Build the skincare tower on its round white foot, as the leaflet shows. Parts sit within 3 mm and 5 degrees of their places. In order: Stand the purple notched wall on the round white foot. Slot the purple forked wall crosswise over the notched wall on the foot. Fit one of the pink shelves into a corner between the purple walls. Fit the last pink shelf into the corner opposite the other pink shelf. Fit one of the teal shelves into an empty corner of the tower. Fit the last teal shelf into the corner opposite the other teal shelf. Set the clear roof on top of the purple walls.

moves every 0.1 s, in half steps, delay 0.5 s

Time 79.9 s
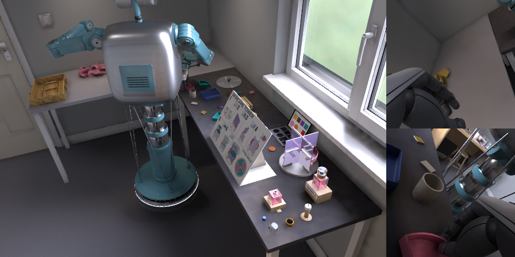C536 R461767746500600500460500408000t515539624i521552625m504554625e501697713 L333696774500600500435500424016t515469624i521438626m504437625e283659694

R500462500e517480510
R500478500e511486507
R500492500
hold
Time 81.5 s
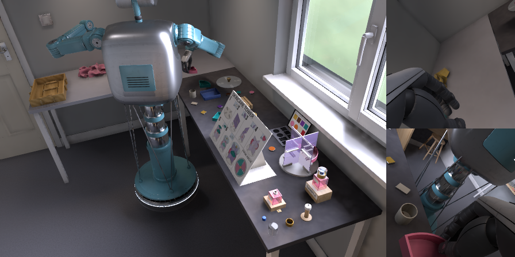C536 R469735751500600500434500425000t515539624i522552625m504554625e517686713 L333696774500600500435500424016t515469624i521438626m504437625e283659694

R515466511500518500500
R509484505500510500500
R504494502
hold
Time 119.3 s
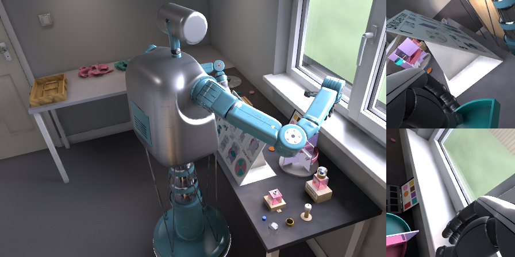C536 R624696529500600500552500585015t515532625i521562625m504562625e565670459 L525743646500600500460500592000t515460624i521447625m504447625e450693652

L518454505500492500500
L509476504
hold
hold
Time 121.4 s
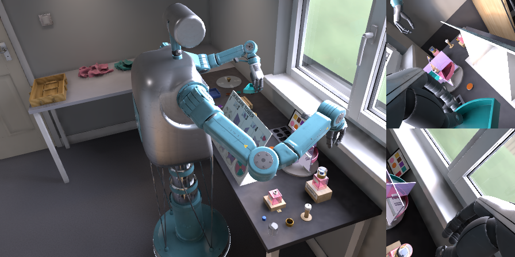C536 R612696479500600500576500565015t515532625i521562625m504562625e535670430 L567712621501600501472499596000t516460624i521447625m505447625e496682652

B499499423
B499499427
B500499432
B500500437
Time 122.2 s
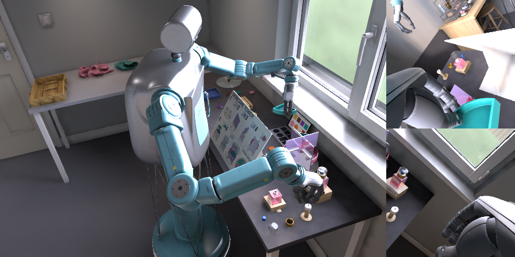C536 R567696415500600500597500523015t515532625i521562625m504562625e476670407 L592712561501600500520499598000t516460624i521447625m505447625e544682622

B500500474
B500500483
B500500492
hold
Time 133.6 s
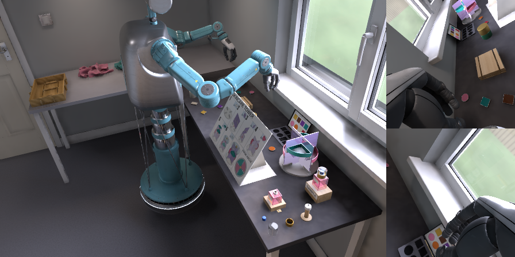C536 R577696596500600500575500566015t515532625i521562625m504562625e501670546 L540720747500600499429501570015t515468624i521438625m504438625e455686767

L499574531502454501500
L500584537502448501500t500507500
L501588540500448500500
L500586537500450500500
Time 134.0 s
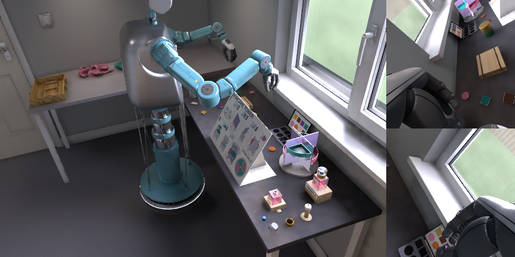C536 R577696596500600500575500566015t515532625i521562625m504562625e501670546 L540722748500600499425501567019t515470624i521436625m504436625e455687767

L499576533502454501500
L500558523502464499500
L499540516502476499500
L500520508502488501500
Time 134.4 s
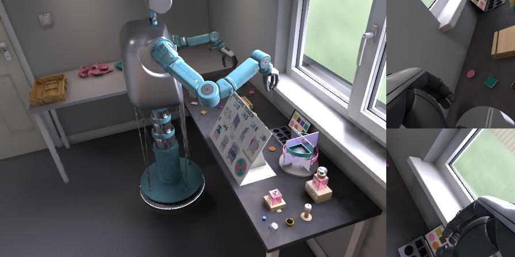C536 R577696596500600500575500566015t515532625i521562625m504562625e501670546 L540739755500600499407500538044t515482624i521423625m504424625e448693766

hold
L502500501
L502500501500500500500
L500500500
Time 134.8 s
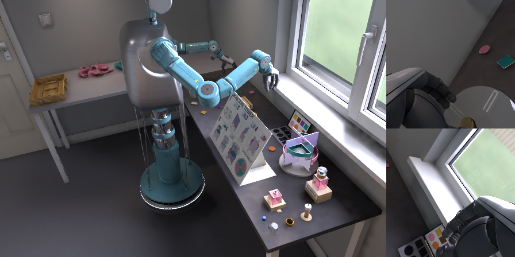C536 R577696596500600500575500566015t515532625i521562625m504562625e501670546 L540753762500600500400500508045t515483625i521423625m504423625e445698761

L500502500t500498500i500502500m500502500
L500512500t500495500m500501500
L500522500500498500500t500498500m500502500
L500528500
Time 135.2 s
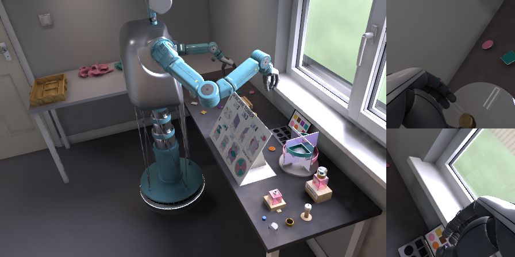C536 R577696596500600500575500566015t515532625i521562625m504562625e501670546 L540755763500600500400500505045t515483625i521423625m504423625e445699760

L500530500
L500528500t500501500
L500524500
L500514500
hold
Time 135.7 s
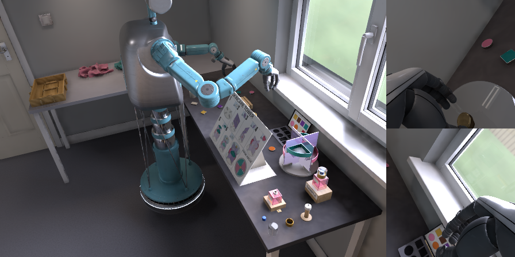C536 R577696596500600500575500566015t515532625i521562625m504562625e501670546 L540757763500600500400500504040t515480625i521425625m504425625e445700759

hold
Lt500497500i500502500m500503500
Lt500495500i500505500m500505500
Lt500495500
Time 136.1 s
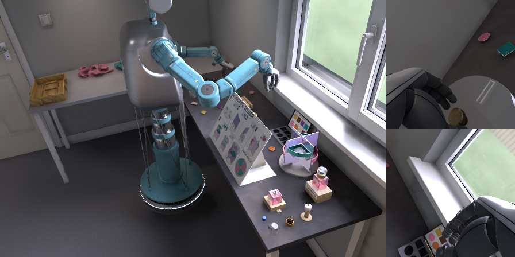C536 R577696596500600500575500566015t515532625i521562625m504562625e501670546 L540763763499600500400499504040t515481625i521425625m504425625e446701757

Lt500495500i500505500m500505500
Lt500495500i500505500m500505500
Lt500495500m500505500
Lt500495500i500505500m500505500
Lt500501500i500505500m500502500
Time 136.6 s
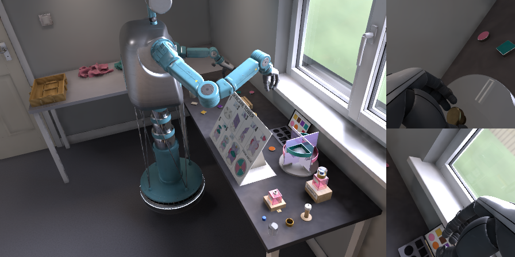C536 R577696596500600500575500566015t515532625i521562625m504562625e501670546 L540764763499600500400499504035t515478625i521428625m504429625e446701757

Li500505500m500500499
Lt500496499i500501500m500501500
Lt500489498i499502499m500503499
Lt501487497i499503498m500504499
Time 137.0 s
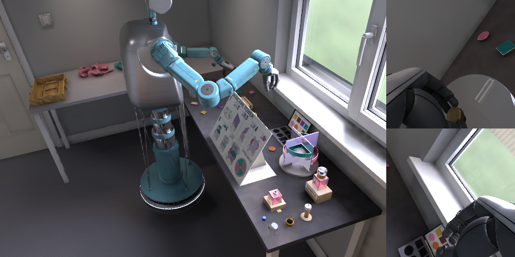C536 R577696596500600500575500566015t515532625i521562625m504562625e501670546 L540764763499600500400499504025t515473625i521433625m504434625e446701757

L500498500t500490498m500503499
L500486500t501490498i500505499m500504499
L500472500t500491498
L500464500
L500460500m500505498
L500454500t500489497i500506498
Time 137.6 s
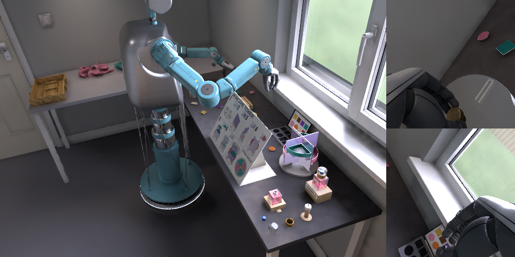C536 R577696596500600500575500566015t515532625i521562625m504562625e501670546 L540764763499600500400499504022t515472625i521436625m504435625e446701757

L500448500t501488497i499507498m500506498
L500450500
L500460500
L501476498i500507498
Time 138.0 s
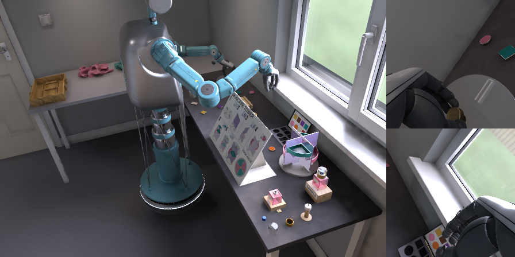C536 R577696596500600500575500566015t515532625i521562625m504562625e501670546 L540759763500600500400500504022t515472625i521435625m504434626e445700759

hold
hold
hold
L488488497
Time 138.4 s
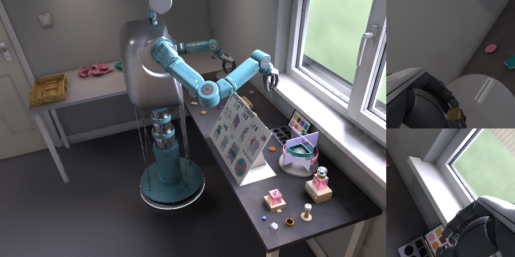C536 R577696596500600500575500566015t515532625i521562625m504562625e501670546 L540749763500600500400500504021t516471625i521436625m504435626e444698762

L473476492
L455460489
L444450484t500488497
L437442482
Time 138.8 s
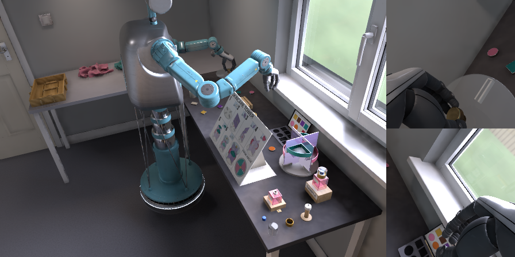C536 R577696596500600500575500566015t515532625i521562625m504562625e501670546 L540746762500600500400500504021t516472625i521436625m503435626e444698762

L431438480
L429436479
L429436479
L435442481
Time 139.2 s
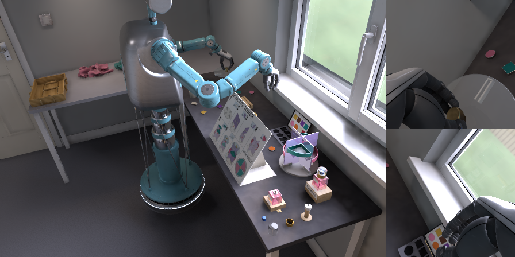C536 R577696596500600500575500566015t515532625i521562625m504562625e501670546 L534741761500600500400500504021t516472625i521436625m503435626e439698765

L442448483
L458460488
L471474492
L485486494
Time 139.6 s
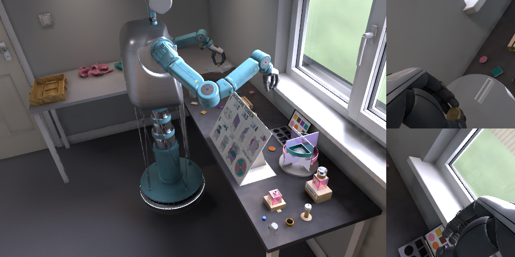C536 R577696596500600500575500566015t515532625i521562625m504562625e501670546 L520728757500600500400500504021t515472625i521436625m503435626e426694771

L494496498500500500500
hold
hold
B500499499
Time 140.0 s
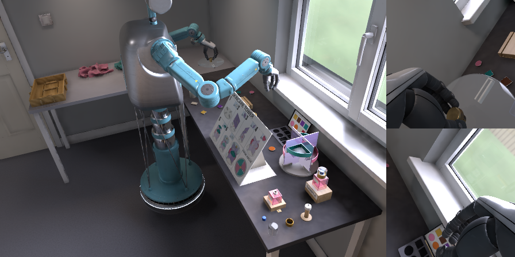C536 R577696596500600500575500566015t515532625i521562625m504562625e501670546 L508718753500600500400500504021t515472625i521436625m503435626e417689776

B502495494
B505487484
B509477472
B512467461
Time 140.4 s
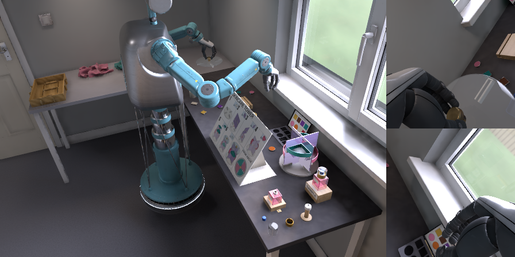C536 R577696596500600500575500566015t515532625i521562625m504562625e501670546 L506716753500600500400500504021t515472625i521436625m503435626e416688777

B515459452
Lt499488496m501506497 B517452444
B518447436
B519442431
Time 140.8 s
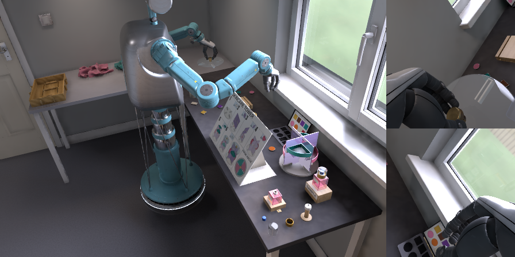C536 R577695591500600500577500564015t515532625i521562625m504562625e500670543 L510716749500600500400500506021t515472625i521436625m503435626e420688775

B520439427
B520437425
B520437425
B520439428
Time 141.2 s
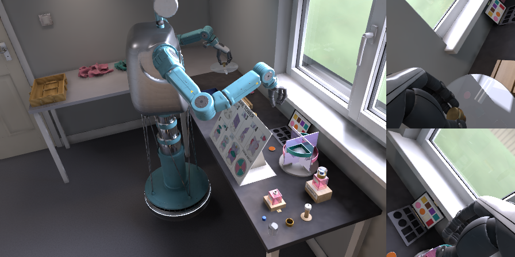C536 R577696555500600500585500553015t515532625i521562625m504562625e494670518 L533716721500600500402500520021t515472625i521436625m504435626e448688759

B519442431
B518447436
B516453443
Lt501488497 B514460452
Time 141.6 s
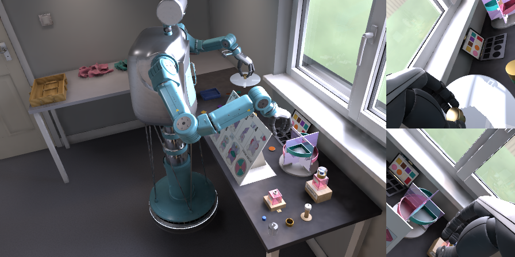C536 R566696499500600500595500532015t515532625i521562625m504562625e476670482 L560716671500600500409500542021t514472624i521436625m504435625e486688727

B512468461
B509476472
B505486483
B502495494
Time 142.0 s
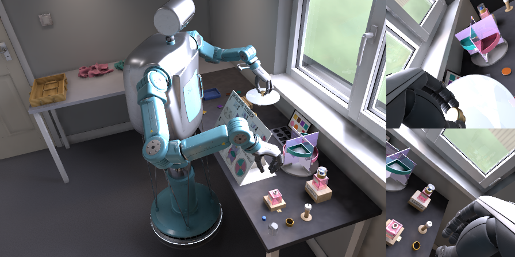C536 R544696449500600500599500511015t515532625i521562625m504562625e453670452 L575716618500600500420500560021t514472624i521436625m504435625e514688689

hold
hold
hold
hold
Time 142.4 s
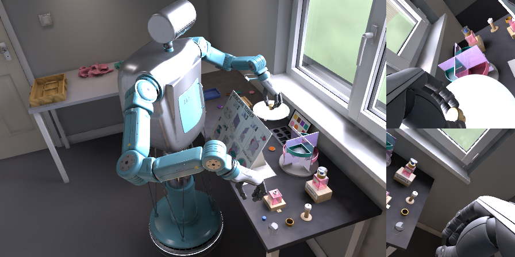C536 R526696422500600500600500499015t515532625i521562625m504562625e436670437 L578716586500600501428500570021t515472624i521436625m504435625e527688664

hold
hold
L510494484500508500500
L522488463500518500500
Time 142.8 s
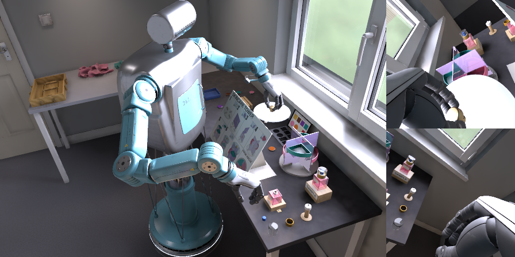C536 R525696421500600500600500498015t515532625i521562625m504562625e435670435 L578716584500600500429500570021t515472624i521436625m504435625e528688662

L537484439500530500500
L548480425499538498500
L554476415501542497500t502488497
L554478411501544497500
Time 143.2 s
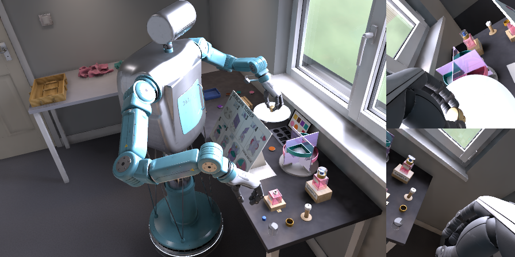C536 R525696421500600500600500498015t515532625i521562625m504562625e435670435 L578716584500600500429500570021t515472624i521436625m504435625e528688662

L555486408499546498500
L556496410499546498500
L552512416498542496500
L546522426498536496500
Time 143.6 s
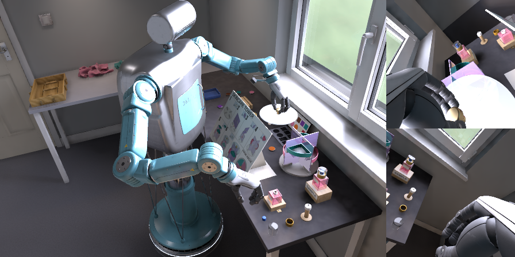C536 R525696421500600500600500498015t515532625i521562625m504562625e435670435 L586713573500600500444500583021t515472624i521436625m504435625e538689651

L535526445499528498500
L523522466499518498500
L511514486499508498500
L503504496
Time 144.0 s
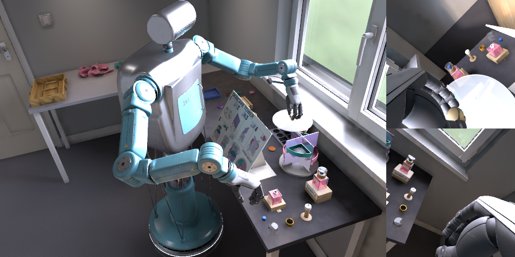C536 R525696421500600500600500498015t515532625i521562625m504562625e435670435 L598711553501600501475500597021t516472624i521436625m504435625e551685629

hold
hold
hold
hold
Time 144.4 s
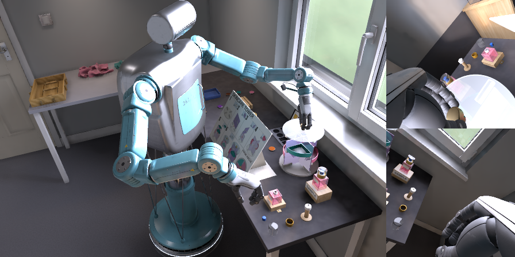C536 R525696420500600500600500498015t515532625i521562625m504562625e435670435 L605716541502600500496500600021t516472624i521436625m504435625e555681613

L501498502
hold
L501498502
hold
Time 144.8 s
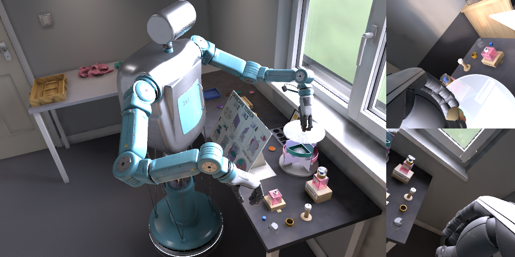C536 R525696421500600500600500498015t515532625i521562625m504562625e435670435 L606716540502600499497501600021t516472624i521436625m504435625e555681612

hold
hold
L500508500
L499516498499500503500
L496518497
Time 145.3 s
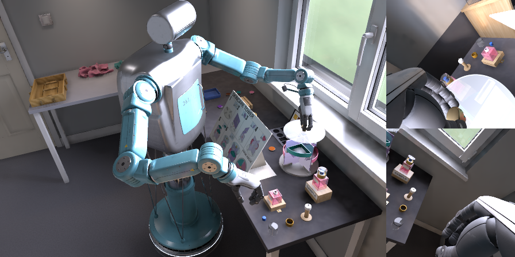C536 R525696421500600500600500498015t515532625i521562625m504562625e435670435 L606716541502600499497501600021t516472624i521436625m504435625e555681612

L496516497499500503500
L499516498
L500516500
L500514500
L500514500
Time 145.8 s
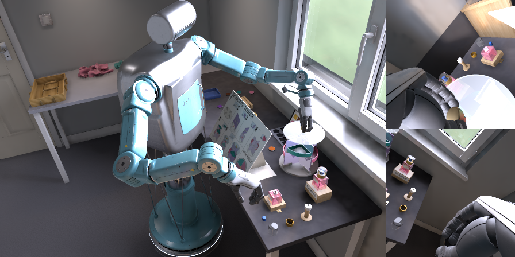C536 R525696421500600500600500498015t515532625i521562625m504562625e435670435 L606718540501600499497501600021t516472624i521436625m504435625e555681612

hold
L500502500
Lt500488497
hold
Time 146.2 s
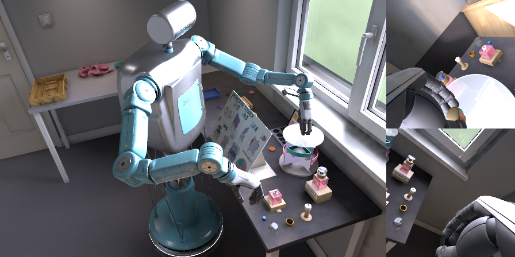C536 R525696421500600500600500498015t515532625i521562625m504562625e435670435 L605722540500600499497501600021t516472624i521436625m504435625e555682611

L500502500t500491498i500505498m500505498
Lt500497500i500502500m500502500
Lt500501500i500499500m500499500
Lt500501500i500498500m500498500
Lt500502500i500498500m500498500
Lt500502500i500497500m500497500
Lt500506500i500494500m500494500
L500500500t500509500i500490500m500491500
hold
Lm500495500
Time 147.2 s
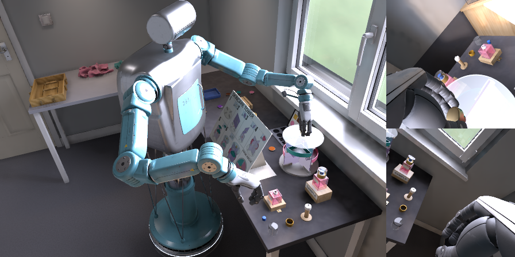C536 R525696421500600500600500498015t515532625i521562625m504562625e435670435 L605723540500600499497501600024t516474624i522435625m504434625e554683611

hold
hold
L500498500
L500484500t499500500
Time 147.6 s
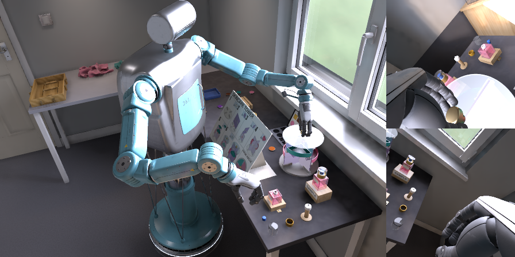C536 R525696421500600500600500498015t515532625i521562625m504562625e435670435 L605724540500600499497501600035t516479625i522429625m504428625e554683611

L500468500
L500460500
L500458500
L500460500
L500466500
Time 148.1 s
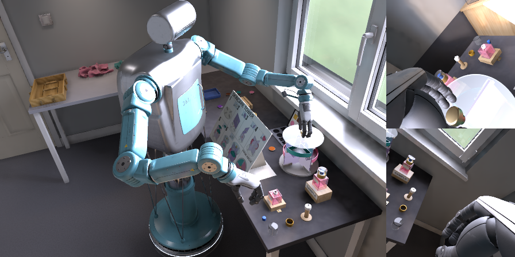C536 R525696421500600500600500498015t515532625i521562625m504562625e435670435 L605724540500600499497501600044t516483624i522424625m504423625e554683611

L500480500
hold
L500498500
hold
